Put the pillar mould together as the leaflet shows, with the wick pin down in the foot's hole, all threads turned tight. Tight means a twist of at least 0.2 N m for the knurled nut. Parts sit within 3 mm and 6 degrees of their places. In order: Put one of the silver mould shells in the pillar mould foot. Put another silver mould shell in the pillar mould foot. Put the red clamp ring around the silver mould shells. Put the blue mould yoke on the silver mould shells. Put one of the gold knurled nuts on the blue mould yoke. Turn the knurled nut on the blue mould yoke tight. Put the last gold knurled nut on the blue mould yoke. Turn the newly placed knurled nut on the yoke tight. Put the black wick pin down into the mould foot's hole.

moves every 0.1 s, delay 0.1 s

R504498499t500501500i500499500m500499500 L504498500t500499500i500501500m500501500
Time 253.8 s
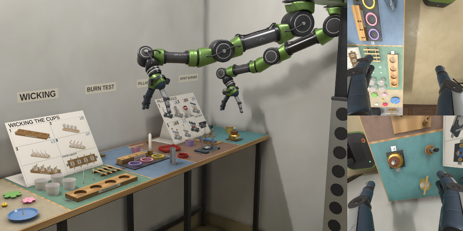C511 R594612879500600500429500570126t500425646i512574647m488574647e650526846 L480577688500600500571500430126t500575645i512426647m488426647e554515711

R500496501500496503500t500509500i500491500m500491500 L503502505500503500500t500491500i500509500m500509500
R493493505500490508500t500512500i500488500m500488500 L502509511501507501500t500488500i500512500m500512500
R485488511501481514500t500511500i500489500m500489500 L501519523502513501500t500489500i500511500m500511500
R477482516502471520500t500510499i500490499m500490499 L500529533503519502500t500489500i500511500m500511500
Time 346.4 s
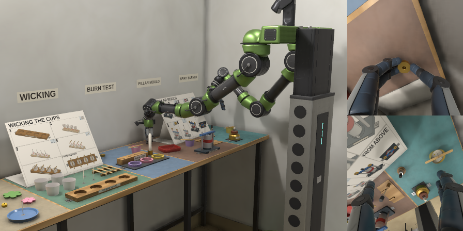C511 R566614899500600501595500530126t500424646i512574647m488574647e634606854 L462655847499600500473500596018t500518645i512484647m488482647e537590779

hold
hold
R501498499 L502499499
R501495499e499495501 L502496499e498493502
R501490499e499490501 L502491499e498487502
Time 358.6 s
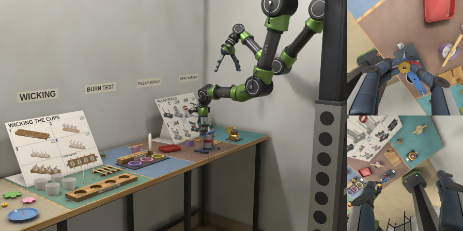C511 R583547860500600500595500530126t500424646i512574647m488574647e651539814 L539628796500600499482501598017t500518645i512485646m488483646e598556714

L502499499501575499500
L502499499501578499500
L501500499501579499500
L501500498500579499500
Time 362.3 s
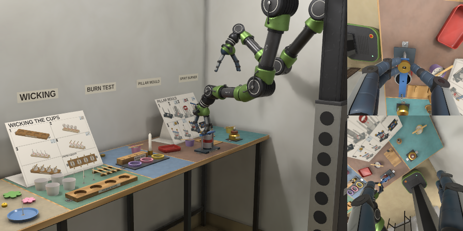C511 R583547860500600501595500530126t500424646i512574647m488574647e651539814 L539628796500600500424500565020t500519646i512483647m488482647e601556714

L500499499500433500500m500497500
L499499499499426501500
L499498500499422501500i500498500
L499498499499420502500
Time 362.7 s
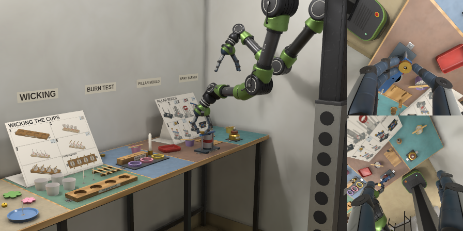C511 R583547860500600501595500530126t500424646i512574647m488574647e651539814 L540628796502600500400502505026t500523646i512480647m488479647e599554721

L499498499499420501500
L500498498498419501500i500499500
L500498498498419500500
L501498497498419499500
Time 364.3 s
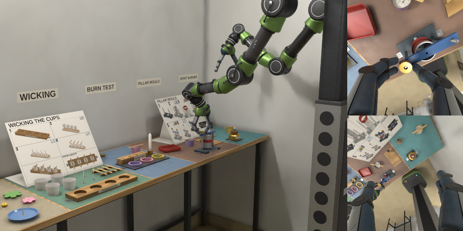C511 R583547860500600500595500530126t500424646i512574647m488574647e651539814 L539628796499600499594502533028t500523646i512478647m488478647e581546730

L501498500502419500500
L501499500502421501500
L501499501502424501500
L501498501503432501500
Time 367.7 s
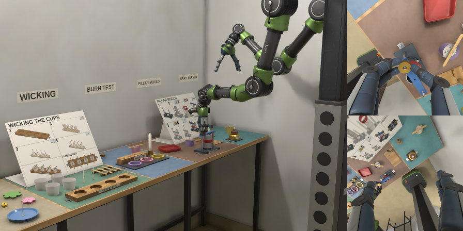C511 R583547860500600500595500530126t500424646i512574647m488574647e651539814 L539628796500600499484501599018t500519646i512484647m488483646e599556713

L501499499501578499500t500487496i500508498m500508498
L502499499501580499500
L501499498501581498500
L501499498500581499500i500507497
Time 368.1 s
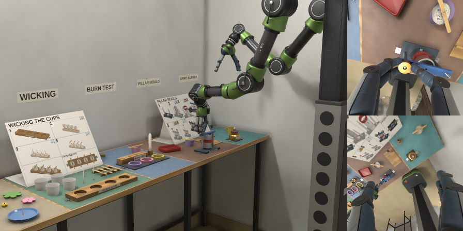C511 R583547860500600500595500530126t500424646i512574647m488574647e651539814 L540628796498600499562501578017t500519646i512485647m488484647e590552720

L501499497500581498500
L501499497499581498500
L501499497499581498500
L500499497499581499500
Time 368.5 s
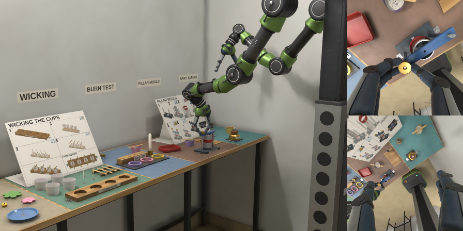C511 R583547860500600501595500530126t500424646i512574647m488574647e651539814 L540628796499600501600501501017t500519646i512485646m488484646e579544733

L500499497499581499500
L500499496498581500500
L499499497498581500500
L499499497498581501500
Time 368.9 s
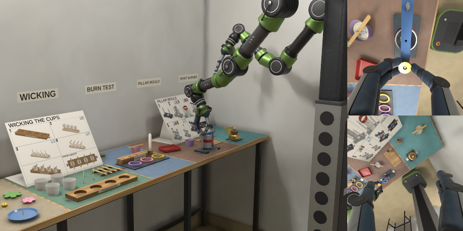C511 R583547860500600501595500530126t500424646i512574647m488574647e651539814 L540628796500600502564501423017t500519646i512485646m488484646e575535745

L499499497499581501500
L499499498499581501500
L498499498499581501500
L498499498499581502500
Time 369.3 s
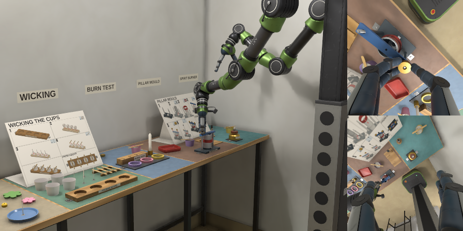C511 R583547860500600500595500530126t500424646i512574647m488574647e651539814 L540628796502600501481501402017t500519646i512485646m488484647e583539744

L498499499499581502500
L499499499500581502500
L499499500500581502500
L499499499501581502500
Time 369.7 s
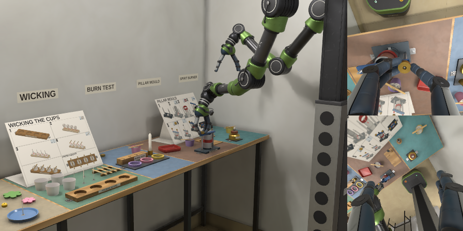C511 R583547860500600500595500530126t500424646i512574647m488574647e651539814 L540628796502600500412502453017t500518646i512484646m488483647e593549732

L500499500501579502500
L500499500502575502500
L500499500502565502500
L500499500502554502500
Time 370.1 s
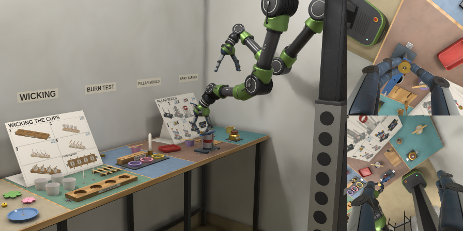C511 R582547860500600500595500530126t500424646i512574647m488574647e650539814 L539628796502600498406503535017t500518646i512484646m488483647e599555719

L500499500502535502500
L500499499502519502500
hold
hold
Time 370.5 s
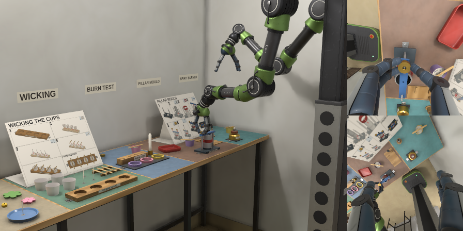C511 R583547860500600500595500530126t500424646i512574647m488574647e651539814 L539628796500600500427500568017t500518646i512484646m488483647e601556714

hold
hold
Lt500494498i500504499m500504499
L500499499500496500500t500501500i500501500m500501500
L501499499500481500500t500502500i500499500m500499500
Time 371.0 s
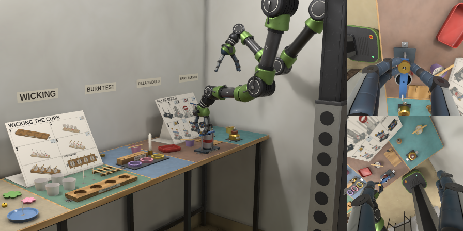C511 R583547860500600500595500530126t500424646i512574647m488574647e651539814 L539628796500600500427500569018t500518646i512484647m488482647e601556714

L501499499500463500500t500503500i500497500m500497500
L500500499500445500500t500503500i500496500m500496500
L499500499500433500500t500503500i500495500m500496500
L499499500500426501500
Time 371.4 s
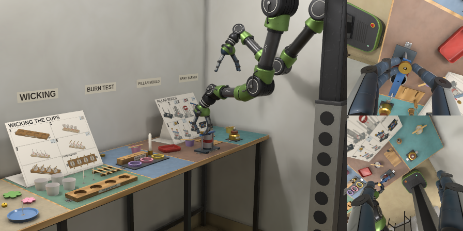C511 R583547860500600501595500530126t500424646i512574647m488574647e651539814 L540629795501600500406501534025t500522646i512481647m488479647e601556716

L499498500499422502500
L499497500499420502500
L498496502499419502500m500506499
L495496506500419502500m500510498
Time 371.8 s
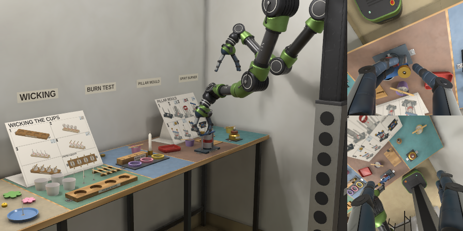C511 R583546859500600501595500530126t500424646i512574647m488574647e650539814 L541629793502600499412501453033t500524646i512478647m488469648e596551727

L491496510500418503500m500513498
L485497513500416504500m500515497
L495504503500500499500i500499500m500515497 B500500500
L490505501500519499500m500511497
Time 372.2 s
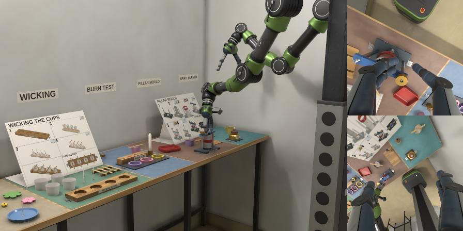C511 R586546859499600501595500530126t500424646i512574647m488574647e651539814 L544627794500600501474501403029t500524646i512478647m488478646e588543740

Lm500503499
Lt500500499i500498501
Lm500499501
Lm500500502
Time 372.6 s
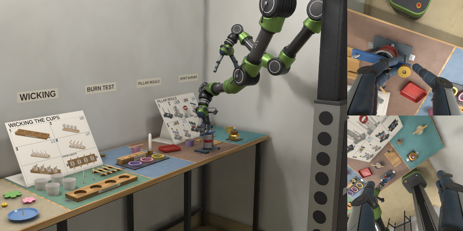C511 R582547860501600500595499530126t500424646i512574647m488574647e650539814 L542629794505600499451501413028t500524646i512477646m488480645e589545738

Lm500501502
Lt500501500m500500502
L501502498
L501498498m500497502
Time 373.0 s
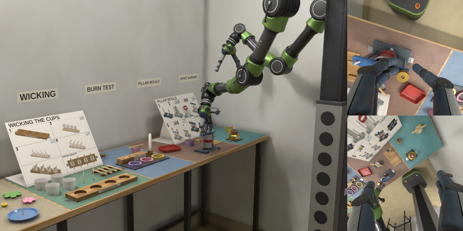C511 R584546859500600500595500530126t500424646i512574647m488574647e651539814 L544629792504600498450501413029t500524645i512477647m488480645e590546737

L501494498
L500490499m500496502
L497489501500500501500m500497501
L493490504500500502500m500499500
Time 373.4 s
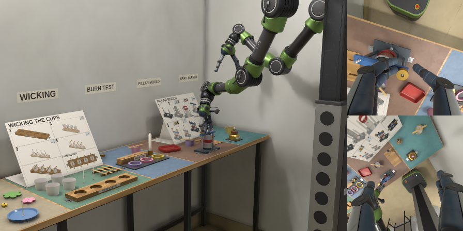C511 R583547860500600500595500530126t500424646i512574647m488574647e651539814 L544627792505600498450501413031t500525645i512477647m488477647e591546736

L490494506501500503500m500500499
L488497507501500504500
L490498505
hold
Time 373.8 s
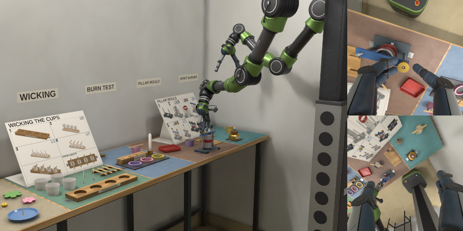C511 R583547859500600500595500530126t500424646i512574647m488574647e651539814 L540625795501600499450499413031t500525645i512477647m488477647e590545738

L498499500
hold
hold
hold
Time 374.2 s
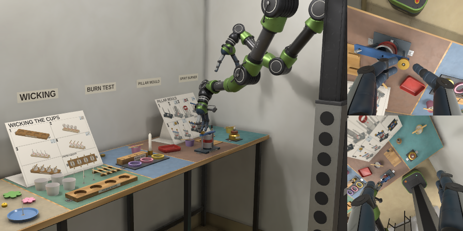C511 R583547860500600500595500530126t500424646i512574647m488574647e651539814 L539625795500600499450499413031t500525645i512477647m488477647e589545739

hold
L501499500t500499500i500501500m500501500
L501499501501496501500t500498499i500502499m500502499
L501499501501481501500t500499500i500501500m500501500
L501500500501462501500t500497499i500503499m500503499
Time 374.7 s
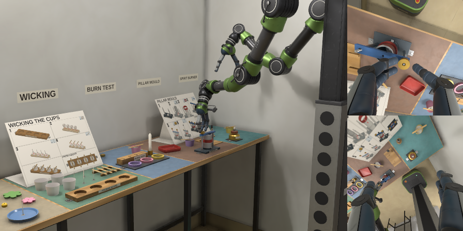C511 R583547860500600500595500530126t500424646i512574647m488574647e651539814 L539625795500600499452499412029t500524645i512478646m488478646e589544739

L501499499501444500500t500494499i500505499m500505499
L501499498500432500500t500492497i500507498m500507498
L501498498500425499500t500502501i500498501m500498501
L501498498499422499500
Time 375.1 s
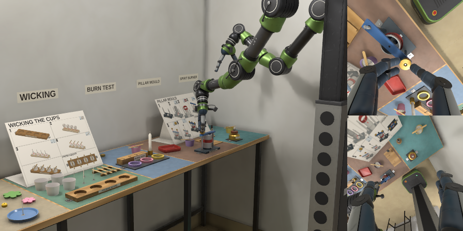C511 R583547860500600500595500530126t500424646i512574647m488574647e651539814 L540626796499600501510501400018t500518643i512483645m488482645e583539744

L502498498500421499500
L502498498500421499500
L502498498500420499500
L502498498500420499500
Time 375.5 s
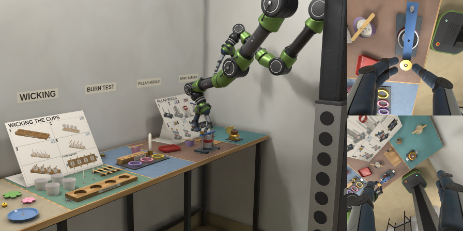C511 R583547860500600500595500530126t500424646i512574647m488574647e651539814 L539625796498600500582501443028t500523645i512478647m488478647e576536744

L502499498501420499500
L502499499501420499500
L502499499502420499500
L502498500502420499500
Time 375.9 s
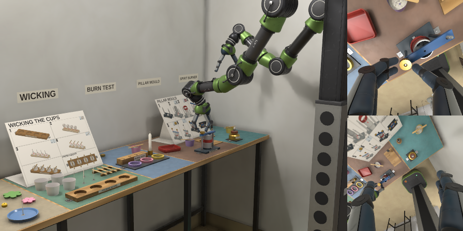C511 R583547859500600500595500530126t500424646i512574647m488574647e651539814 L540626796499600498596501527028t500523645i512478647m488478647e579544733

L502498500502420500500
L501499500502421500500
L501501500502422501500
L500502500502424501500
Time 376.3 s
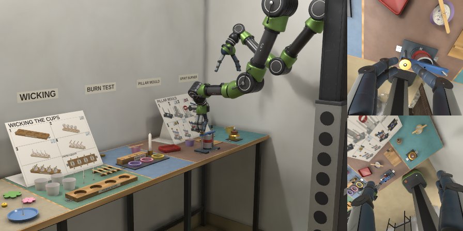C511 R583547859500600500595500530126t500424646i512574647m488574647e651539814 L540626796501600498541502591028t500523645i512478647m488478647e590552720

L500504501502432502500
L499505502502444502500
L500504502502463503500
L500502501502480502500
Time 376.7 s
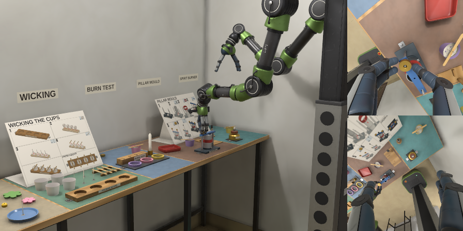C511 R583547859500600500595500530126t500424646i512574647m488574647e651539814 L540627796502600499470501595028t500523645i512478647m488478647e598555714

hold
hold
hold
hold
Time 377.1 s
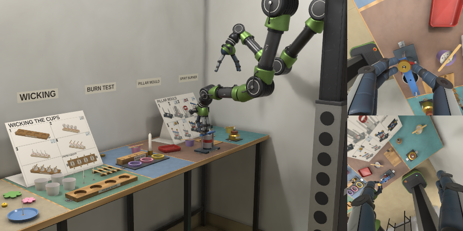C511 R583547859500600500595500530126t500424646i512574647m488574647e651539814 L539628796500600501459500591028t500523645i512478647m488478647e600556713

Lt500495500i500505500m500505500
hold
Li500505500m500505500
Lt500495500i500505500m500502500
Lt500498499i500502499m500502499
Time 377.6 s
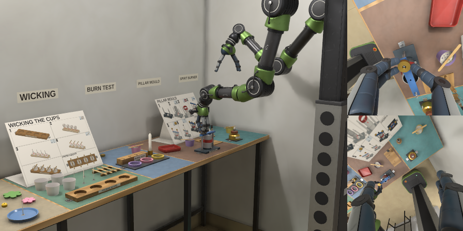C511 R583547859500600500595500530126t500424646i512574647m488574647e651539814 L540628796500600501459499591020t500519646i512482647m488481647e600556713

Lt500494498i500505498m500505498
Lt500491496i500508497m500509497
Lt500490496i500508497
L501499499500508500500i500508497m500509497
L501499499499525500500
L501499499499545500500
L501499499500562500500t500490497
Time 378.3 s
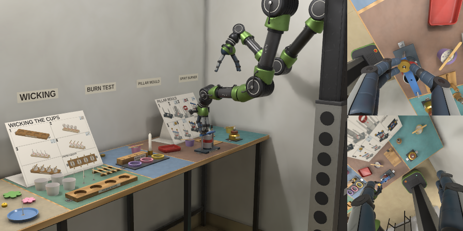C511 R583547859500600500595500530126t500424646i512574647m488574647e651539814 L540628796500600500467500594018t500518645i512483646m488483646e599556713

L501499499501573500500
L501499499501578499500
L501499499501580499500
L501499499501581499500
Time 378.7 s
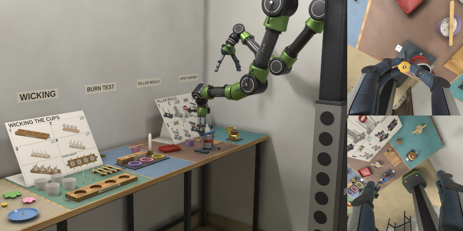C511 R583547860500600500595500530126t500424646i512574647m488574647e651539814 L540628796499600499538502593018t500518645i512484646m488483646e592553719

L501499498501581498500
L501499498500581498500
L500498498499581498500
L500498498499581499500
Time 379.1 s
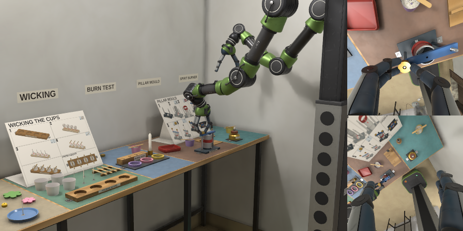C511 R583547859500600501595500530126t500424646i512574647m488574647e651539814 L540628796499600500596501529017t500519645i512484646m488483646e580545731

L500498498499581499500
L500498498499580500500t500489496i500505499m500506499
L500498498498581500500
L500498498498581501500
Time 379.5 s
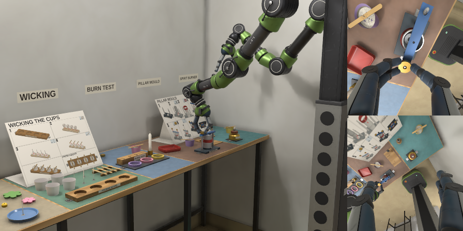C511 R583547859500600501595500530126t500424646i512574647m488574647e651539814 L540628796500600501583501444018t500519645i512484646m488484646e575535744

L499498499498581501500
L499499499499581501500
L499499499499581501500
L499499499499581502500
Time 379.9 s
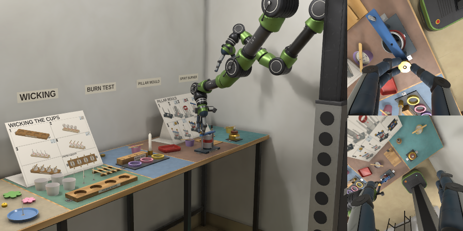C511 R583547859500600500595500530126t500424646i512574647m488574647e651539814 L540628796501600501510501400018t500519645i512484646m488484646e581537746

L499499499499581502500
L499499500500581502500
L499499500500581502500
L500498500501581502500
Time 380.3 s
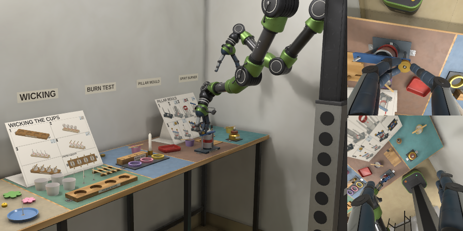C511 R583547859500600500595500530126t500424646i512574647m488574647e651539814 L540628796502600500429502429018t500519645i512484646m488484647e591547735

L500498500501580502500
L500499500501578502500
L501498500502573503500
L500498500502564503500
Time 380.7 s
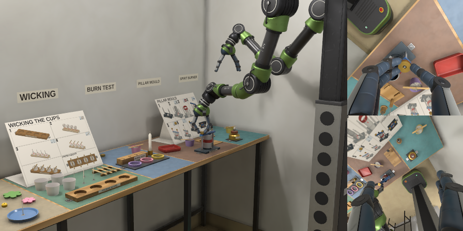C511 R583547859500600500595500530126t500424646i512574647m488574647e651539814 L539628796503600499400503510018t500518645i512484646m488484647e599554721

L500498500502551502500
L500498500502532502500
hold
hold
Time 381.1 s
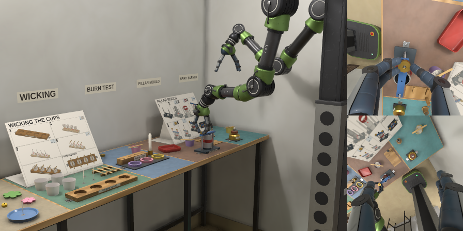C511 R583547859500600500595500530126t500424646i512574647m488574647e651539814 L539628796501600499424501565018t500518645i512484647m488483647e601556714

hold
hold
L501496500t500491497m500507497
L501493500500496500500t500496499i500503499m500503499
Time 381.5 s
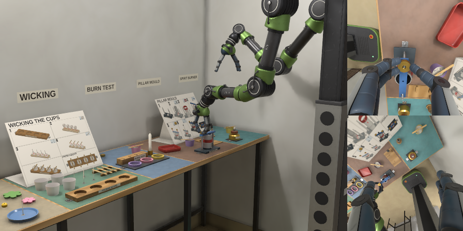C511 R583547859500600500595500530126t500424646i512574647m488574647e651539814 L539628796500600500427500569018t500518645i512483647m488483647e601556714

L501493499500481500500t500501500i500499500m500499500
L501494499500463500500t500502500i500498500m500498500
L501496499500445500500t500503500i500497500m500498500
L500499499500433500500t500504500i500496500m500497500
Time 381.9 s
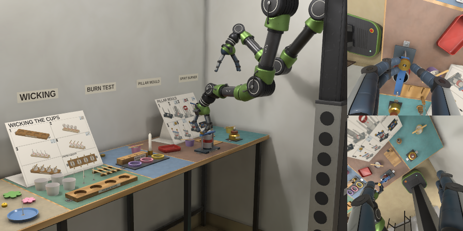C511 R583547859500600501595500530126t500424646i512574647m488574647e651539814 L540626796501600500413501550021t500520645i512482647m488481647e601556715

L499499499500426501500i500497500m500497500
L498499500500422501500
L499499499499420501500i500499500m500498500
L500498499499419501500
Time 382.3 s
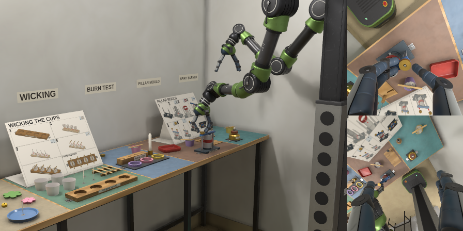C511 R583547860500600500595500530126t500424646i512574647m488574647e651539814 L540627796501600501404502472027t500523645i512479647m488478647e598553724

L501498498498419500500
L501498497498420500500
L501498497498420499500
L502498497498420499500
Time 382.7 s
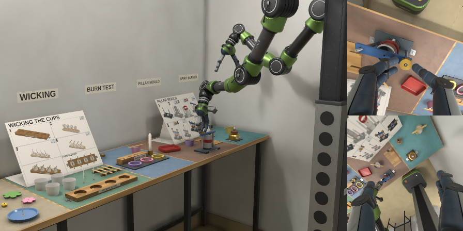C511 R583547860500600501595500530126t500424646i512574647m488574647e651539814 L539627796499600502461501408028t500523645i512478647m488477647e589545738

L502498497499420498500m500500499
L502498497499420498500
L502498497500419498500
L502498497500419498500
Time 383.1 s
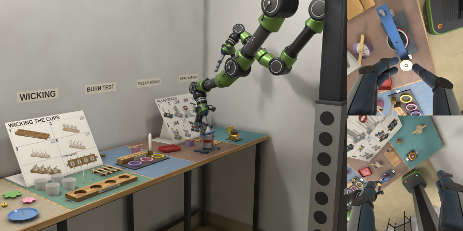C511 R583547860500600500595500530126t500424646i512574647m488574647e651539814 L539627796498600500546501411028t500523645i512478647m488478646e579536746

L503498498500419498500
L503498498501419498500
L503498499501420498500
L503499499502420499500
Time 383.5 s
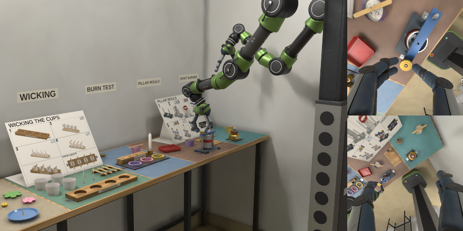C511 R583547859500600500595500530126t500424646i512574647m488574647e651539814 L539626796498600499598501479028t500523645i512478647m488477646e576538740

L502499500502419499500
L502499500502419499500
L502498500502419499500
L502499500502419500500
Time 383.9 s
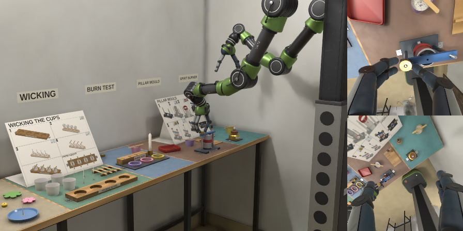C511 R583547859500600500595500530126t500424646i512574647m488574647e651539814 L539627796499600498578502562028t500523645i512478647m488477646e583548727

L501500500502420500500
L501501501502422501500
L501501501503431502500
L500502502503442502500
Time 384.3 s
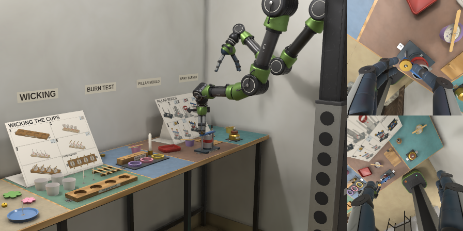C511 R583547859500600500595500530126t500424646i512574647m488574647e651539814 L540627795502600497502503600028t500523645i512478647m488477646e594554717

L500502502503461502500
L500501502502478502500
hold
hold
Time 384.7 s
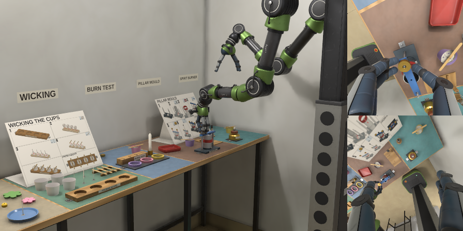C511 R583547859500600500595500530126t500424646i512574647m488574647e651539814 L540628796501600500461500592028t500523645i512478647m488477646e599556713

hold
hold
Lt500496500i500506499m500504500
hold
Lt500496500i500505500m500504500
